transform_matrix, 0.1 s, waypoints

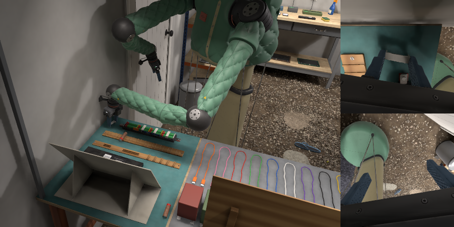R 226 -395 86, -29 0 -96, -18 -98 5, 110. L 685 -108 22, 6 -12 -99, -90 -44 0, 45. Base. Camera 1153 1152 1004, -47 -68 -57, -84 53 6
right matrix: 0.940 -0.185 -0.285 0.226 -0.193 -0.981 0.001 -0.395 -0.280 0.054 -0.958 0.086; gripper: 0.110
left matrix: 0.434 -0.899 0.061 0.685 -0.890 -0.439 -0.121 -0.108 0.136 -0.001 -0.991 0.022; gripper: 0.045
base: 0.000 0.000 0.000

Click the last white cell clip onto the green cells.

right matrix: 0.942 -0.185 -0.281 0.227 -0.195 -0.981 -0.005 -0.395 -0.275 0.060 -0.960 0.086
left matrix: 0.435 -0.898 0.062 0.685 -0.889 -0.439 -0.128 -0.108 0.142 0.000 -0.990 0.032; gripper: 0.035
